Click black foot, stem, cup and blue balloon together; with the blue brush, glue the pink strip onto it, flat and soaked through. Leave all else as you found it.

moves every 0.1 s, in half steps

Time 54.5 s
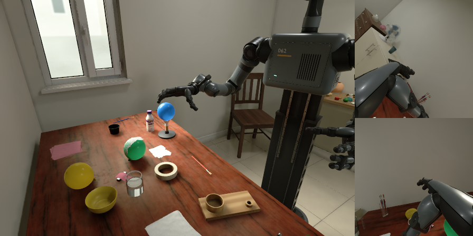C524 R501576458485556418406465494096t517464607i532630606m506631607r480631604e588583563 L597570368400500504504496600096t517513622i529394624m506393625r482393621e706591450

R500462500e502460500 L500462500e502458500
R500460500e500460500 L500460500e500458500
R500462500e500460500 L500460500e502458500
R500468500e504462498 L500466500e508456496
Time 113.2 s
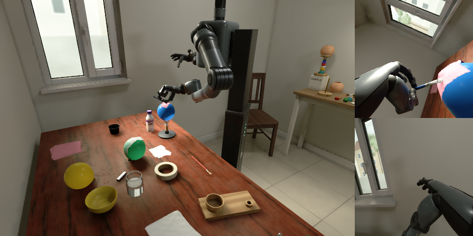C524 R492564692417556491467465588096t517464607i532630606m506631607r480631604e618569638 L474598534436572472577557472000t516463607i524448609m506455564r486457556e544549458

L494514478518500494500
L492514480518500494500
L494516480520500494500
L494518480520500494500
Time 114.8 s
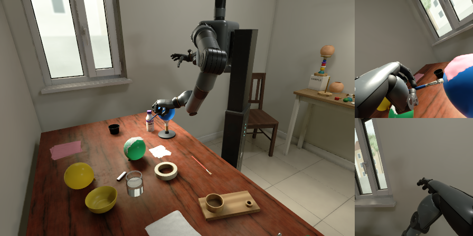C524 R492564692417556491467465588096t517464607i532630606m506631607r480631604e618569638 L469614521452586517587549502000t516463607i524448609m506455564r486457556e534530447

L512448508474498515500
L527430529455494525500
L535432545449494529500
L535446551451496529500
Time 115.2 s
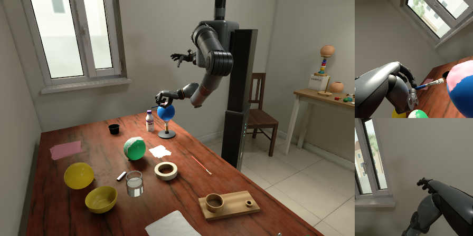C524 R492564692417556491467465588096t517464607i532630606m506631607r480631604e618569638 L474601525439579493579560489000t516463607i524448609m506455564r486457556e541535450

L525470545460496523500
L515492534472498515500
L504510518486500508500
L498518504t502497499e492514506
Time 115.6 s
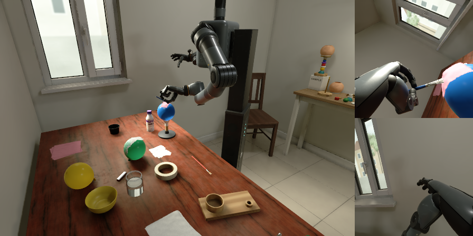C524 R492564692417556491467465588096t517464607i532630606m506631607r480631604e618569638 L477597532430567475572566477000t516463607i524448609m506455564r486457556e547547457

L498512500
L500504500
hold
hold
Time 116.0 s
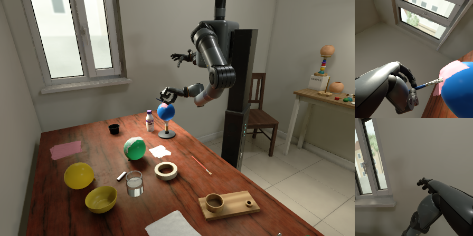C524 R492564692417556491467465588096t517464607i532630606m506631607r480631604e618569638 L477599532430567475571566477000t516463607i524448609m506455564r486457556e546547457

hold
hold
L502496508492500502500
L506490518484500504500
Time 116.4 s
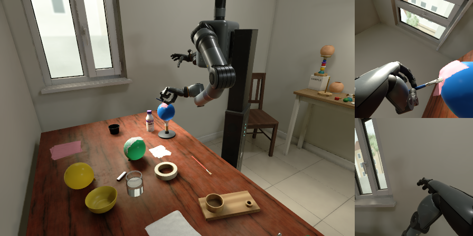C524 R492564692417556491467465588096t517464607i532630606m506631607r480631604e618569638 L477598533430566474571566475000t516463607i524448609m506455564r486457556e546548458

L509488524480500506500
L509488526480500508500
L509492524480500506500
L507494524480500506500
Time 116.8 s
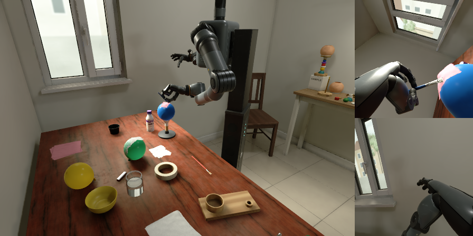C524 R492564692417556491467465588096t517464607i532630606m506631607r480631604e618569638 L479596538427558464568565465000t516463607i524448609m506455564r486457556e548554463

L507494524478500506500
L509494524480500506500
L509496526480500506500
L509498526480500508500
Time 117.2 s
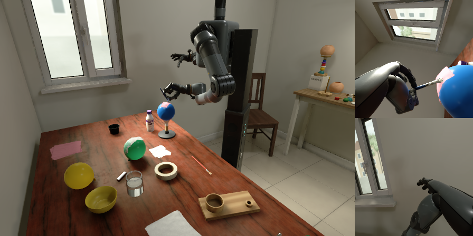C524 R492564692417556491467465588096t517464607i532630606m506631607r480631604e618569638 L481594543424548456565562456000t516463607i524448609m506455564r486457556e550560469

L509498526478500508500
L507500524478500506500
L509502524480500506500
L509502526480500506500
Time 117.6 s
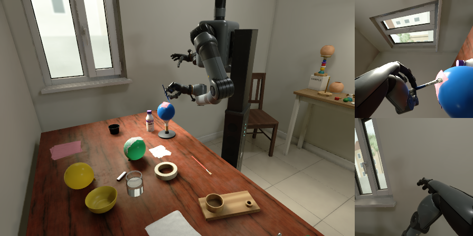C524 R492564692417556491467465588096t517464607i532630606m506631607r480631604e618569638 L482593548422536449561558446000t517463607i524448609m506455564r486457556e550565475

L509504526478500506500
L509504524480500506500
L508492520
L508480508506500498500
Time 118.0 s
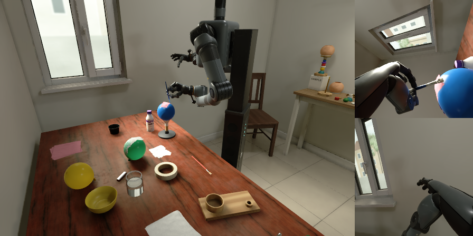C524 R492564692417556491467465588096t517464607i532630606m506631607r480631604e618569638 L484593553420525445559553439000t517463607i524448609m506455564r486457556e551568480

L497478476530500489500
L483482442548500483500
L476494428552502483500
L477504430550502485500
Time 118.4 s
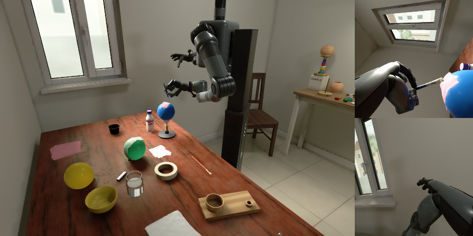C524 R492564692417556491467465588096t517464607i532630606m506631607r480631604e618569638 L482590544424548456565562455000t517463607i524448609m506455564r486457556e550559468

L481514448538500489500
L485520470522498494500
L490520486510498496500
L494520492504500498500
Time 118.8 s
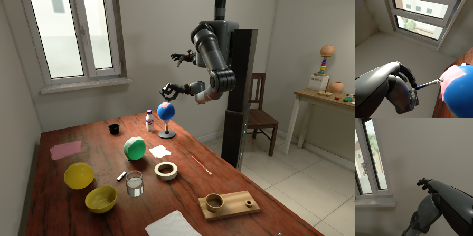C524 R492564692417556491467465588096t517464607i532630606m506631607r480631604e618569638 L478595536428561467569565468000t517463607i524448609m506455564r486457556e547552461

L494518488508500498500
L494514480514500496500
L493512476518500494500
L491512476520500492500
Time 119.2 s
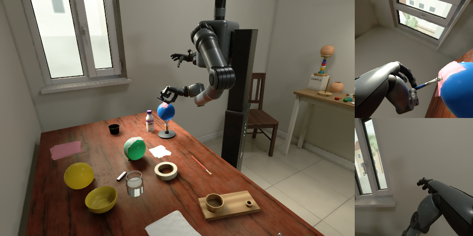C524 R492564692417556491467465588096t517464607i532630606m506631607r480631604e618569638 L477598533430566474571566475000t517463607i524448609m506455564r486457556e546548458

L492512480520500494500
L494514480520500494500
L494516480520500494500
L494516480520500494500
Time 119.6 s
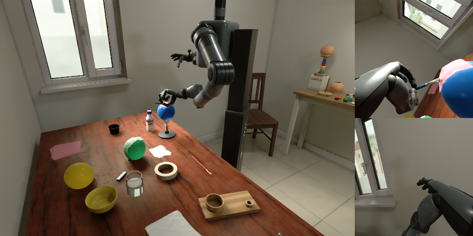C524 R492564692417556491467465588096t517464607i532630606m506631607r480631604e618569638 L476602529433573485574565485000t517463607i524448609m506455564r486457556e543543454

L494518482518500494500
L494518482518500494500
L494520482518500494500
L494520484518500494500
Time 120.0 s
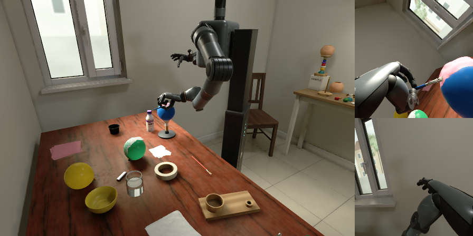C524 R492564692417556491467465588096t517464607i532630606m506631607r480631604e618569638 L474606525437577496577563494000t517463607i524448609m506455564r486457556e541538451

L494520486520500494500
L496522486520500494500
L496524486518500494500
L496522488518500494500
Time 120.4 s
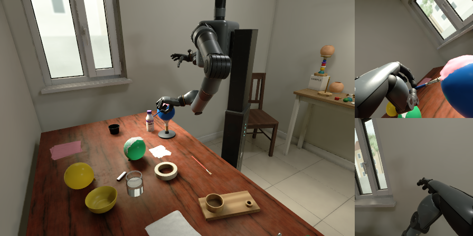C524 R492564692417556491467465588096t517464607i532630606m506631607r480631604e618569638 L473611523441580507580559503000t517463607i524448609m506455564r486457556e538535450

L496522490518500494500
L496520490518500494500
L498506488
L500488484
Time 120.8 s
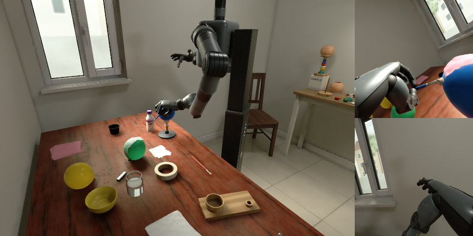C524 R492564692417556491467465588096t517464607i532630606m506631607r480631604e618569638 L473614521444581517583555509000t517463607i524448609m506455564r486457556e536533449

L500478478
L497476474500500500500e480458486
L498484482
hold
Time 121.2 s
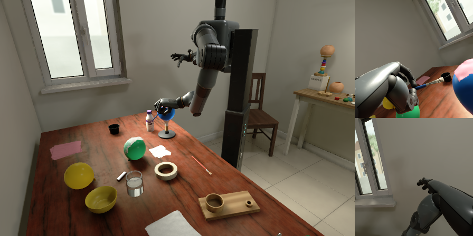C524 R492564692417556491467465588096t517464607i532630606m506631607r480631604e618569638 L473610516444581517583555509000t517463607i524448609m506455564r486457556e533526446

hold
hold
L476496503494504502500
L450492507486508502500
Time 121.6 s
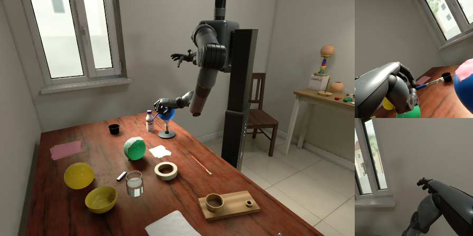C524 R492564692417556491467465588096t517464607i532630606m506631607r480631604e618569638 L471610516444581516583556507000t517463607i524448609m506455563r486457556e532526446

L424490514476514505500
L406490522470518507500
L401486526468518507500
L403480528468518507500e444514511
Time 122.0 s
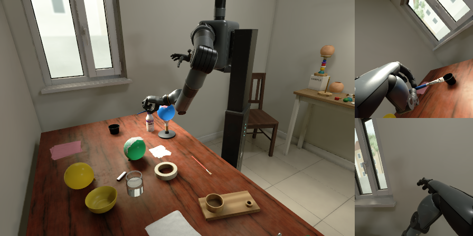C524 R492564692417556491467465588096t517464607i532630606m506631607r480631604e618569638 L451608520442581506580559486000t517463607i524448609m506455563r486457556e523529448

L407480532468516509500e442516513
L409486536470516509500
L409492540470518509500
L411498540470518509500
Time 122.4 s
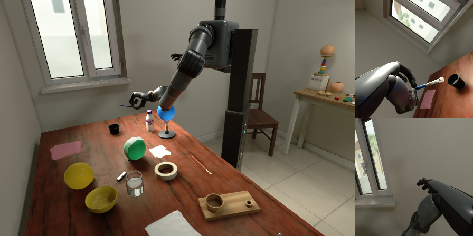C524 R492564692417556491467465588096t517464607i532630606m506631607r480631604e618569638 L431605527437577495573557462000t517463607i524448609m506455563r486457556e512534451

L413502544470516509500
L415506546470516511500e445538537
L419512548470516511500e443538543
L419522550470516511500e447542551
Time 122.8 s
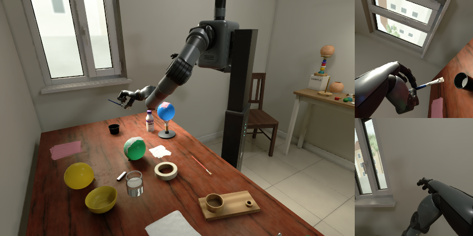C524 R492564692417556491467465588096t517464607i532630606m506631607r480631604e618569638 L411606537430570486562551441000t517463607i524448609m506455563r486457556e500543460

L423532550472514511500e449546559
L425542550472514513500
L429552548472514513500
L431560547474512513500
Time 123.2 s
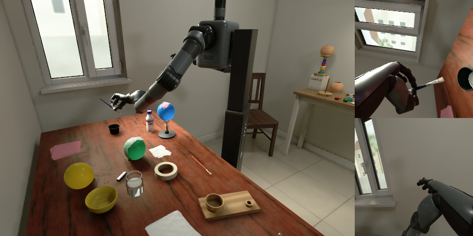C524 R492564692417556492467465588096t517464607i532630606m506631607r480631604e618569638 L394614547422559480551542424000t517463607i524448609m506455563r486457556e489553474

L435568545474510513500
L441570543476510511500
L453560535482508508500
L468542523488504506500
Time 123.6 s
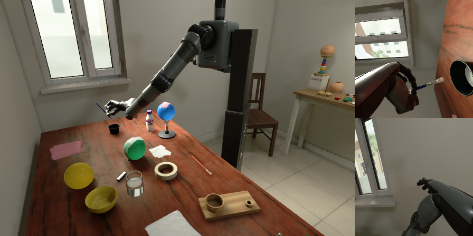C524 R492564692418556492467465588096t517464607i532630606m506631607r480631604e618569638 L380627557415547476542532415000t517463607i524448609m506455563r486457556e480560494

L484524510492502502500
L498508502498502500500
hold
L502500498
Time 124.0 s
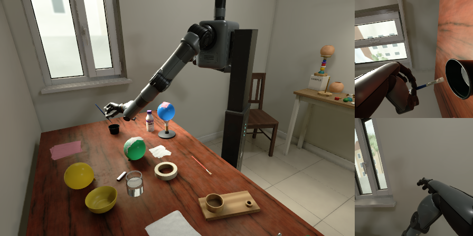C524 R492564692417556491467465588096t517464607i532630606m506631607r480631604e618569638 L378630558414545476540530413000t517463607i524448609m506455563r486457556e478561499

hold
hold
hold
hold
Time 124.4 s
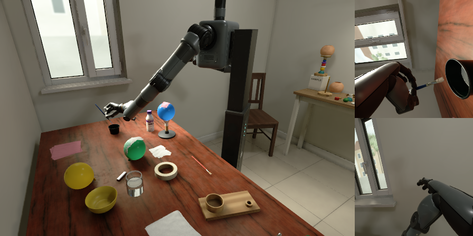C524 R492564692417556491467465588096t517464607i532630606m506631607r480631604e618569638 L378630558414545476540530413000t517463607i524448609m506455563r486457556e478561498

L502510500496502498500
L502522502494504496500
L504532504494504496500
L508536504496502496500
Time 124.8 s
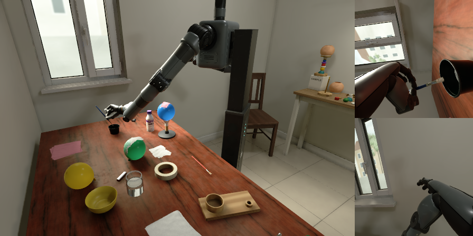C524 R492564692417556491467465588096t517464607i532630606m506631607r480631604e618569638 L379635558415546476539526411000t517463607i524448609m506455563r486457556e478561501

L508538504
L508540504
L508540502
L508536504
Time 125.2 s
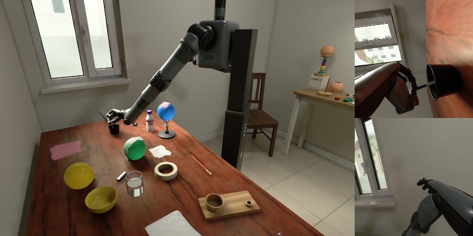C524 R492564692417556491467465588096t517464607i532630606m506631607r480631604e618569638 L381643559415547476539525411000t517463607i524448609m506455563r486457556e478563508

L506522502
hold
hold
L500500500
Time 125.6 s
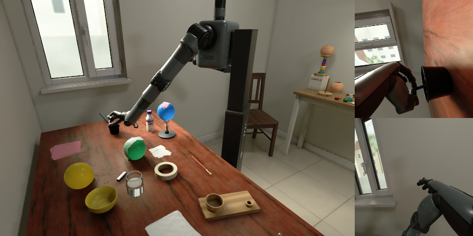C524 R492564692417556491467465588096t517464607i532630606m506631607r480631604e618569638 L381646559415547476539525411000t517463607i524448609m506455563r486457556e478564511

hold
L500498500
L498488500
L496476498
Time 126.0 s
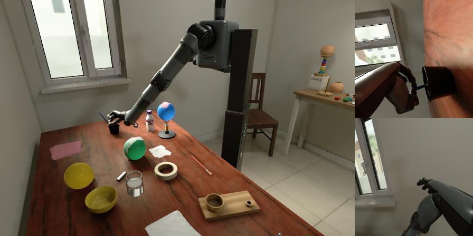C524 R492564692417556491467465588096t517464607i532630606m506631607r480631604e618569638 L381645560415547476539525411000t517463607i524448609m506455563r486457556e478564510

L494460496
L494448496
L494440496
L498436496
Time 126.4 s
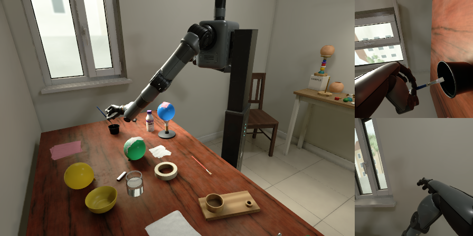C524 R492564692417556491467465588096t517464607i532630606m506631607r480631604e618569638 L380633559415547476539525411000t517463607i524448609m506455563r486457556e478561500

L512428496502498500500
L526418491506496500500e523484434
L536410489508494500500e525480431
L544406489508492500500e525478433
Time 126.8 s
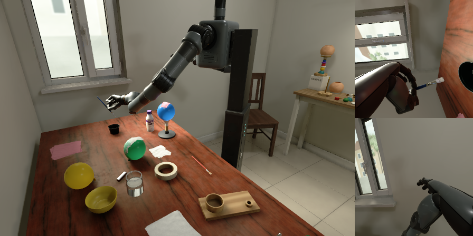C524 R492564692417556491467465588096t517464607i532630606m506631607r480631604e618569638 L386615557417549475542528414000t517463607i524448609m506455563r486457556e483558486

L552410489508492500500e527476439
L558416487508490500500e527472443
L564424485510488500500e527474449
L572430482512488500500e531476451
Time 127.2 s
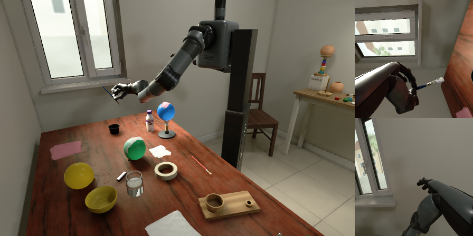C524 R492564692417556491467465588096t517464607i532630606m506631607r480631604e618569638 L399597554419552473549533419000t517463607i524448609m506455563r486457556e489552473

L584446480514486498500e539482457
L594462478516484498500e545488461
L598478476516484498500e549496467
L600490476518482498500e553502473
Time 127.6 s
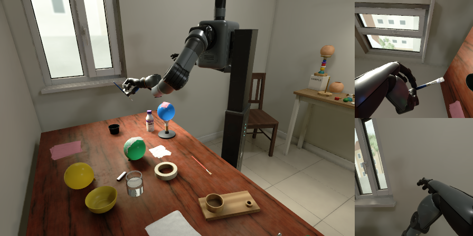C524 R492564692417556491467465588096t517464607i532630606m506631607r480631604e618569638 L420590549424558471558541429000t517463607i524448609m506455563r486457556e498548464

L599498474518482498500
L599502474516482498500
L600504476516484498500
L602506476518484498500e560502483
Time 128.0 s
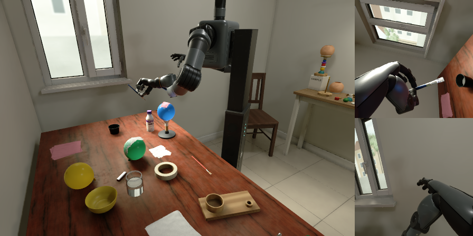C524 R492564692417556491467465588096t517464607i532630606m506631607r480631604e618569638 L442590543429563470566548442000t517463607i524448609m506455563r486457556e511549459

L604510476518482498500e558500485
L602510476518482498500
L600502476518484498500
L598496476516484498500
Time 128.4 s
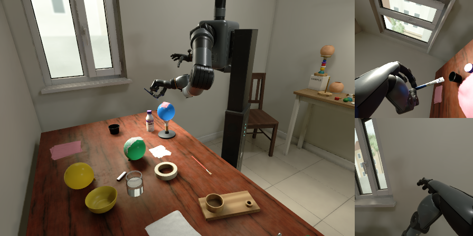C524 R492564692417556491467465588096t517464607i532630606m506631607r480631604e618569638 L464590538434569471574553458000t517463607i524448609m506455563r486457556e525547456

L580494480512486498500
L558494487510490498500
L530496493
hold
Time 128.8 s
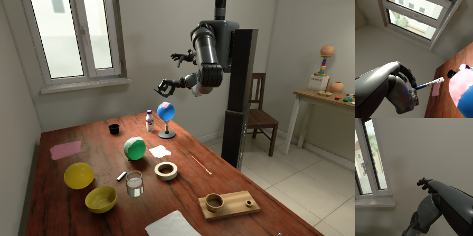C524 R492564692417556491467465588096t517464607i532630606m506631607r480631604e618569638 L475589535436571471577554465000t517463607i524448609m506455563r486457556e533545454

hold
hold
hold
hold
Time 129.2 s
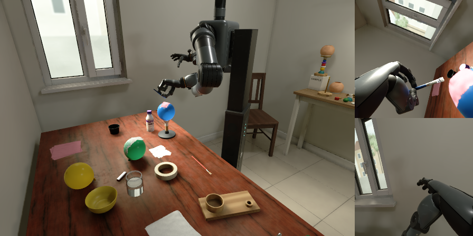C524 R492564692417556491467465588096t517464607i532630606m506631607r480631604e618569638 L474589535436571471577554465000t517463607i524448609m506455563r486457556e533545454

L490518498502498492500e490504502
L478534498504496484500
L482534500502496486500
L496526500
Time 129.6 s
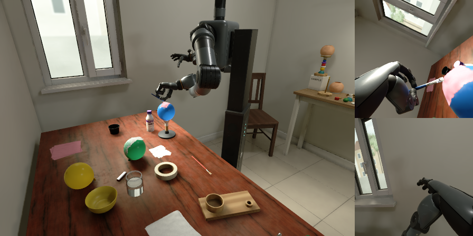C524 R492564692418556491467465588096t517464607i532630606m506631607r480631604e618569638 L471596535443577471582548468000t517463607i524448609m506455563r486457556e532547455

L502520498
L504514498
L504504508492500502500
L506496518484500504500
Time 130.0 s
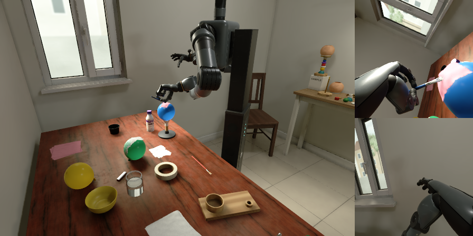C524 R492564692417556491467465588096t517464607i532630606m506631607r480631604e618569638 L472598536442575467581548466000t517464607i524448609m506455563r486457556e532549456

L507490524480500506500
L507490526480500506500
L509492526480500506500
L509494524480500506500
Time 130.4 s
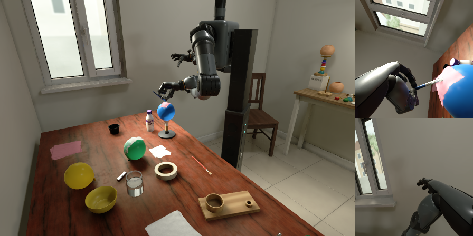C524 R492564692417556491467465588096t517464607i532630606m506631607r480631604e618569638 L474595541439566457579546459000t517463607i524448609m506455563r486457556e534558463

L509494524478500506500
L507496524478500506500
L507498524480500506500
L509498526480500506500
